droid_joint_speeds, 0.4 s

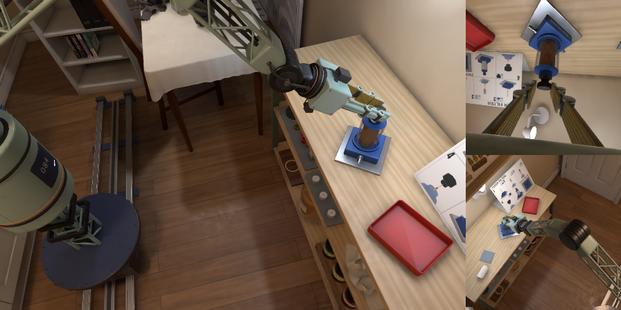R joints 9 60 82 -1 -18 1, 1206 -181 209, 82 -12 -56, 15 99 1, 41. Torso joints 166. Camera 729 -718 887, 4 59 -81, 97 -21 -11

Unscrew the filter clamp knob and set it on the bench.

[0.00, 0.00, 0.00, 0.00, -0.01, 0.00, 0.99, 0.000]
